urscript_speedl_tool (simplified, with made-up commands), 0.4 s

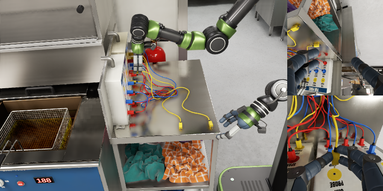R -93 697 1136, -11 97 -19, 12 -18 -98, 6, tips 0 -11 143, 12 12 146, -12 12 146. L 226 737 742, -62 73 30, -44 0 -90, 60, tips 0 39 145, 12 -38 147, -12 -38 147. Base. Camera 878, -5 60 80, 100 9 0

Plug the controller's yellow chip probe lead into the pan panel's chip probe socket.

right: speedl(in_tool([0.000, -0.002, -0.002, 0.00, 0.00, 0.00]), a=5)
right: rq_move(255)
right: set_thumb([0.000, -0.017, 0.010])
right: set_index([0.000, 0.015, 0.007])
right: set_middle([0.000, 0.012, 0.007])
left: speedl(in_tool([0.000, 0.000, -0.001, 0.00, 0.00, 0.00]), a=5)
left: rq_move(133)
left: set_thumb([0.000, 0.000, 0.000])
left: set_index([0.000, 0.000, 0.000])
left: set_middle([0.000, 0.000, 0.000])
set_base([0.000, 0.000, 0.000])
